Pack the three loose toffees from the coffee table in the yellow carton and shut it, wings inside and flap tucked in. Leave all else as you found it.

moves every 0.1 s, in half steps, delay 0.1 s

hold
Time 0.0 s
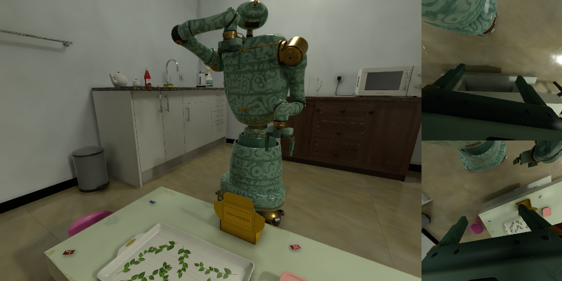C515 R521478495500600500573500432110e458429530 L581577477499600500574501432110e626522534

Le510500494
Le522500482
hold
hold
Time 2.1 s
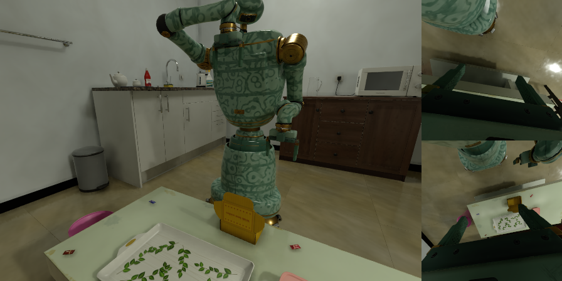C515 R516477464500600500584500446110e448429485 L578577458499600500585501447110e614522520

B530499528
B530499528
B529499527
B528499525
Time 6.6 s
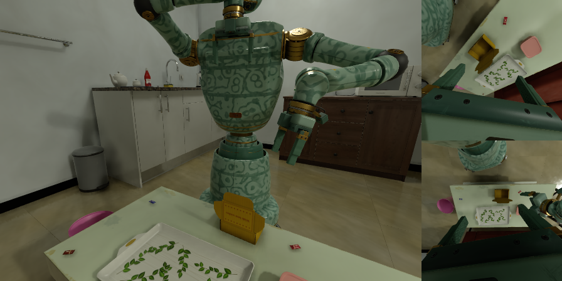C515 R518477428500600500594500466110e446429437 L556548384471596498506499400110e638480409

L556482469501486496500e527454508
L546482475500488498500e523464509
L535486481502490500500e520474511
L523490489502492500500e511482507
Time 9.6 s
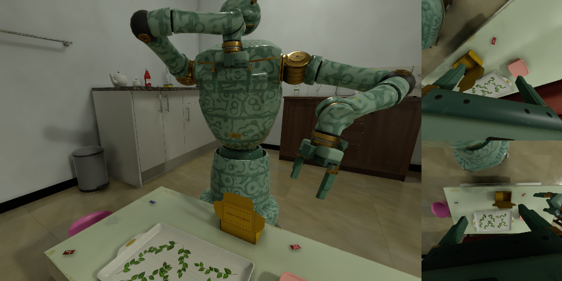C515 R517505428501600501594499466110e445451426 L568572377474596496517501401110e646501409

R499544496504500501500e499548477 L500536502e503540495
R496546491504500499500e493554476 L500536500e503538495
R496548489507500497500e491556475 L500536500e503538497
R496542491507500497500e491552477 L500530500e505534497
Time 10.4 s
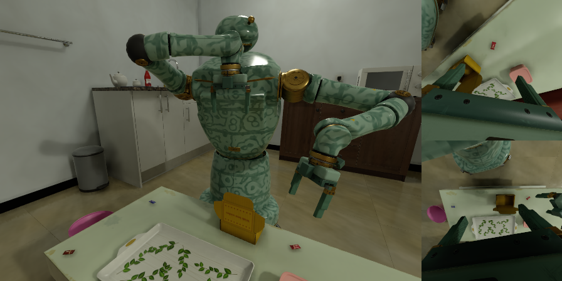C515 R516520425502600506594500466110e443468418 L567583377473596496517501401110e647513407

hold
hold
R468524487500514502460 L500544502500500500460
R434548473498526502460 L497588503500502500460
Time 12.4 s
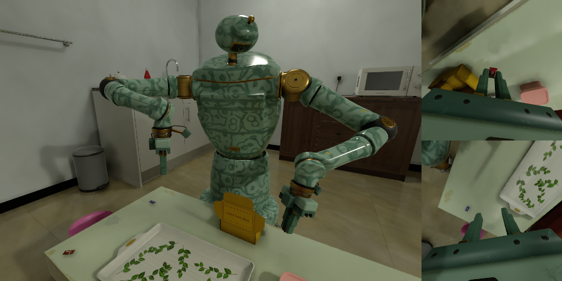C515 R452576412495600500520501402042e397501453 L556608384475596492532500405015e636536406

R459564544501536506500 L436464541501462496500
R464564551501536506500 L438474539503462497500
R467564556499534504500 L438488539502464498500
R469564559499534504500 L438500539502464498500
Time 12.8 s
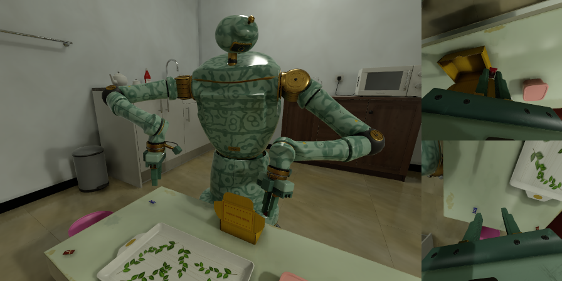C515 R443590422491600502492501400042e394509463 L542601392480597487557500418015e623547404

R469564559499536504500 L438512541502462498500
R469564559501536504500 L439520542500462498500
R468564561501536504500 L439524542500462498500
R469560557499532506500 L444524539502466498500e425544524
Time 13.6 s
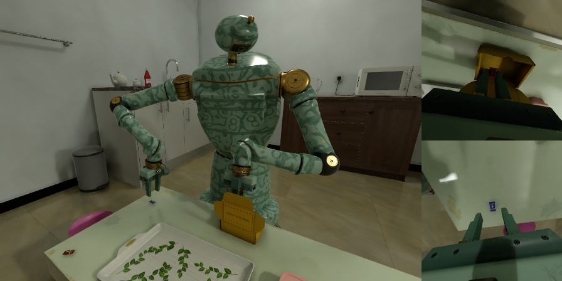C515 R433611441488599506454500411042e393517476 L522607405489598483585500447015e600563410

R500500500
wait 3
L500500500
hold
L502500498
hold
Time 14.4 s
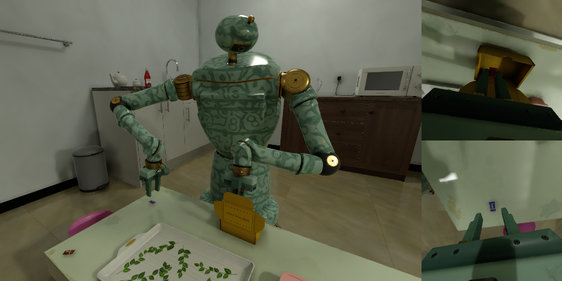C515 R433611441488599507454500411042e393517476 L522607405489598483585500447015e600563410

L500500500
hold
L502516500
L503546497
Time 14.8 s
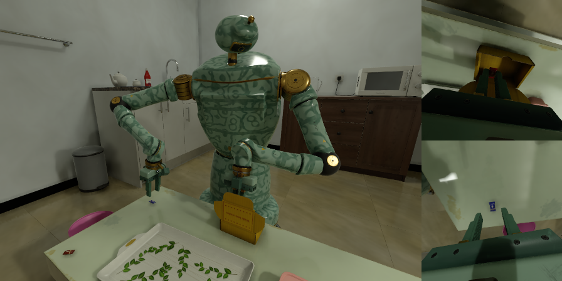C515 R433611441488599506454500411042e393517476 L523608405489598483585500448015e600563410

L503562497
L502560498
L502544500
L502528500
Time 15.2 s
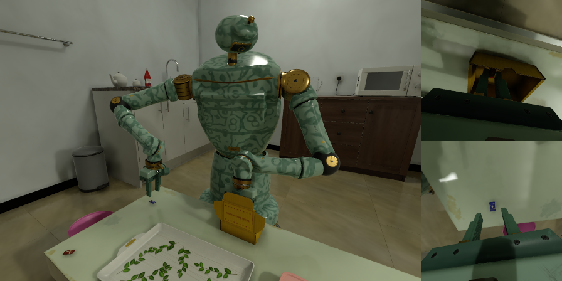C515 R433611441488599507454500411042e393517476 L523621404489598483585500448015e601564412

R496514501500506500500 L500514500500500500510
R491540502500516500500 L500504500500498500508
R489552504500516500500 L500476500
R493548505 L502432500e503492486
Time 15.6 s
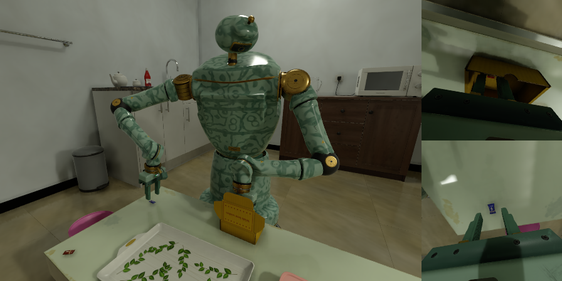C515 R431620442488599508447501415042e394521476 L523619404489598483586500448023e601564412

R495534503498502500500 L506418499500506502500
R498520502 L511436494497516505500
R498508502500500500460 L514458491496526509500
R500504502500500500460 L517474489495532511500
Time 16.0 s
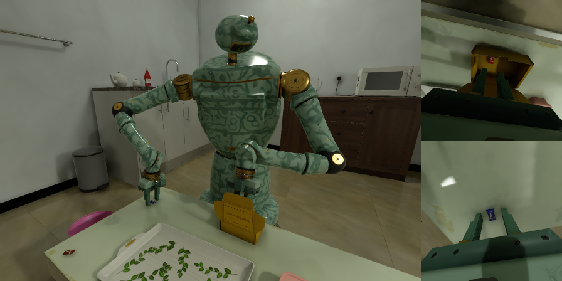C515 R430624442488599507446500416028e395523475 L525607403483597482579503439023e606560408

R507484504500498500500 L517482489495534511500
R518448502500494500500 L517484489497534512500
R540432495500484500500 L519482490497534514500
R570448489500472500500e507494452 L521482490495534513500
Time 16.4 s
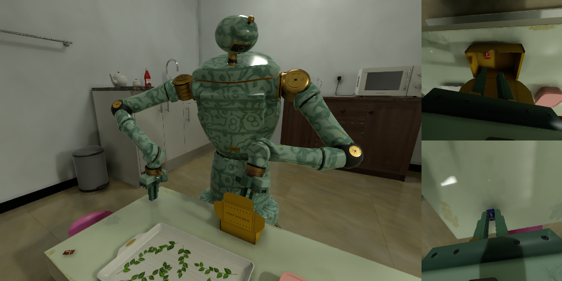C515 R435615441488599506451500413015e394520475 L529603401470594486560508421023e618552405

R589466487500466500500 L521484490495532513500
R593470486502464500500 L521484490497532514500
R595468486500462498500 L521482490497534514500
R595470486500462498500 L520482492495534513500
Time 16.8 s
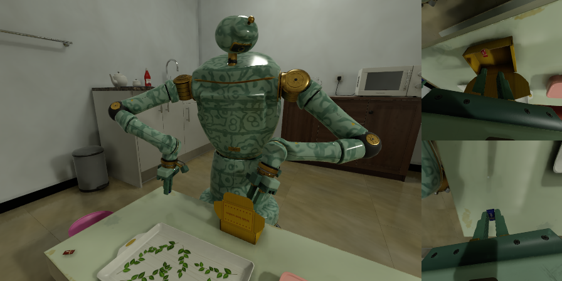C515 R455608438487599503477500403015e400523458 L533599399457590492538510408023e629543404

R593474486500464500500 L520482492495534513500
R592476482500464500500 L520482492497534514500
R589478477500464498500 L520484492497534512500
R588482474500464498500 L518484492495534511500
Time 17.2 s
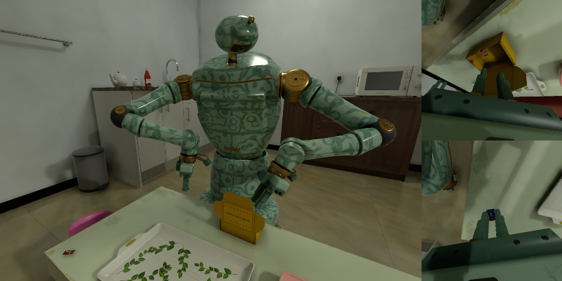C515 R475603434487599500504500400015e413526439 L538596397448585502512509401023e636533404

R586486472500464498500 L518484492495534513500
R583490467500464500500e586480427 L516486491497536514500
R582496463500462498500e587476433 L516486491497536514500
R579498460500462498500e578486452 L514486491495534513500
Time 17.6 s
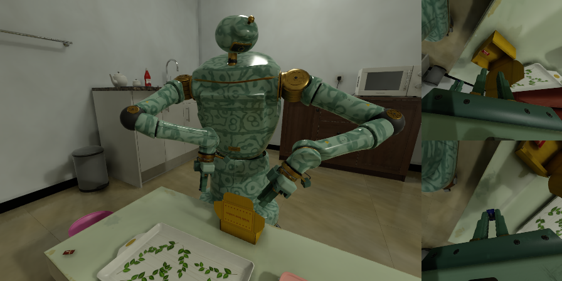C515 R494601426488599497532501405015e432523423 L541593395441580514486506401023e640526403

R577502456500464498500 L514486491495534513500
R576504451498464498500 L512486492495534513500
R575508449498464498500 L516480475497530512511
R571510446500464498500 L523468442500526508500
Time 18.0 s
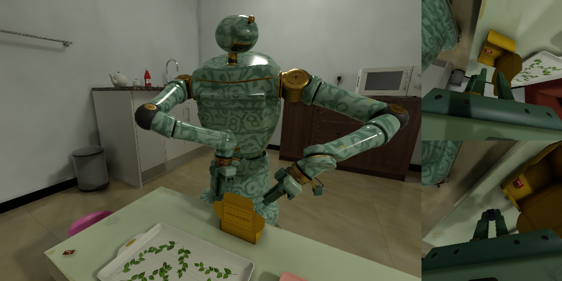C515 R510602416490599494557501418015e448522416 L544589391439575525462501407034e641523403

R571512446500464498500 L520462420503524507500
R572514444498464498500 L506464409505522507500
R570514444498464498500 L497474430505516507500
R570514444498464498500 L497488469
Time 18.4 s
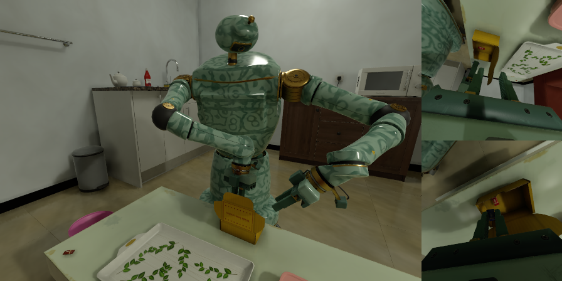C515 R526605403492599493577501436015e464522413 L547582373440571537448501414034e635524396

R554508459498472498500 L499496494
R527502481498486498500
hold
hold
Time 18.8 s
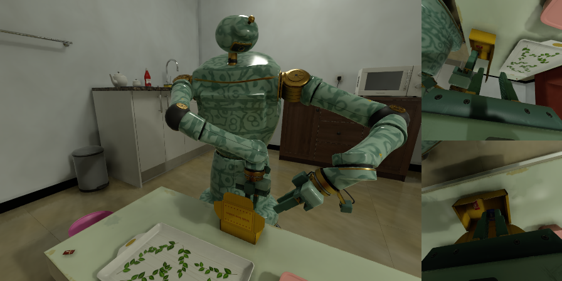C515 R533607398495599491585500447015e471522413 L546582372440570537448500415034e634524396

hold
R498534498e504528511
R497566495e510550519
R498568498
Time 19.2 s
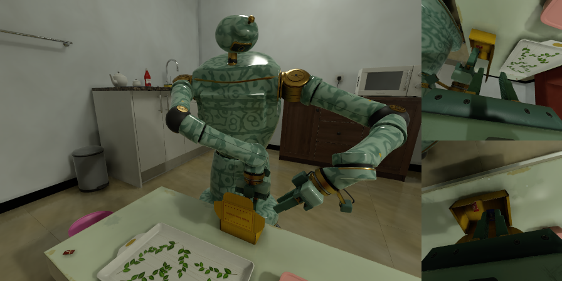C515 R533614397494599492585500447015e472528415 L547582373440571537448501415034e634524396

R500554500
R500536500
R498520500500500500510
R500508500500500500508
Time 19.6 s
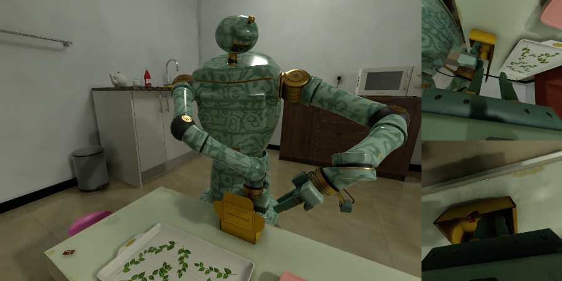C515 R533623397494599492585500447025e474533418 L547582372440571537448500415034e634524396

hold
hold
R500490502
R498454502
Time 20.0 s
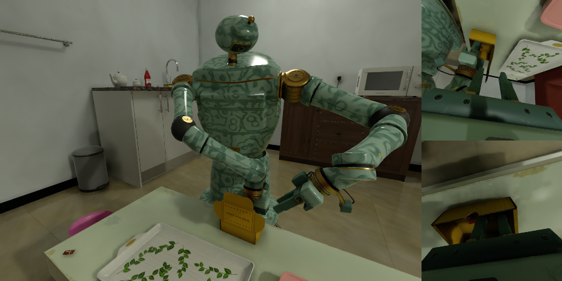C515 R533623397494599492585500447023e474533418 L547582372440571537448501415034e634524396

R493418503
R469412510497508503500
R443422516495514505500
R423432522494518507500
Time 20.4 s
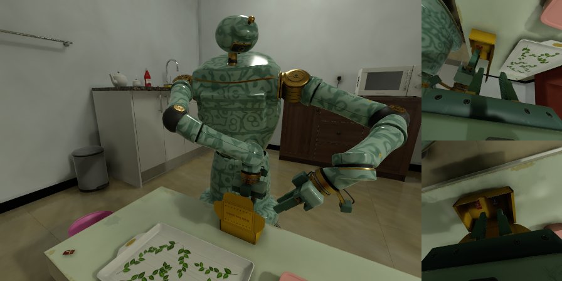C515 R527605399493599489582500443023e465521413 L547582372440570537448500415034e634524396

R415440524494520509500e429454495
R410444525494520509500e428458500
R410446525494520509500e432454503
R407450522493522511500e433454508
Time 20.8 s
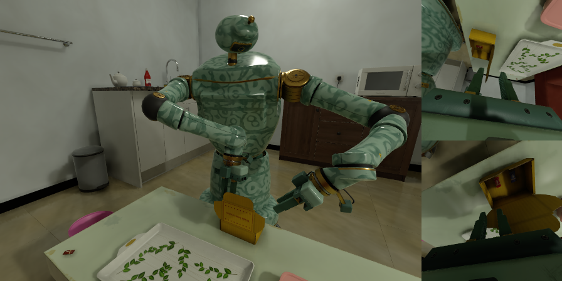C515 R508593404486598485573500432023e449511412 L547582372440570537448501415034e634524396

R404454518493522511500
R399462510494522509500
R395472503494522509519
R392484497494520509500
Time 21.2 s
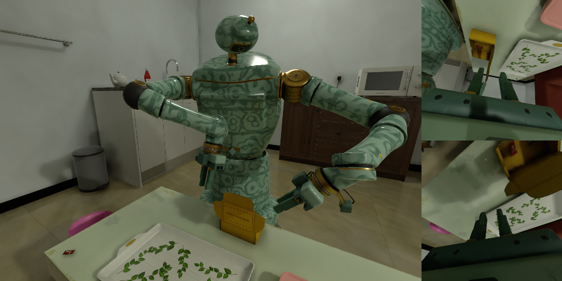C515 R487585406478596483561500421028e433502417 L547582372440570537448500415034e634524396

R394494489494520509500
R395502483493518511500
R397508477495518511500
R399516474496516509500
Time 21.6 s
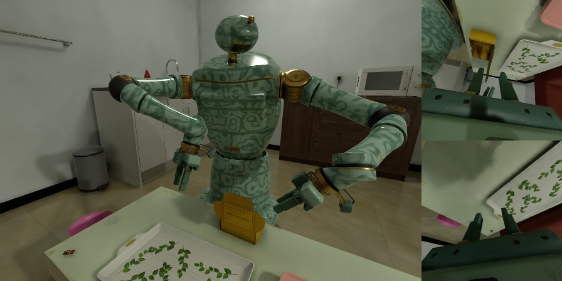C515 R464585403469593483549501413042e419498425 L547582372440570537448500415034e634524396

R402522470496516507500
R405526469496514507500
R407528465498514508500
R408530463498514508500
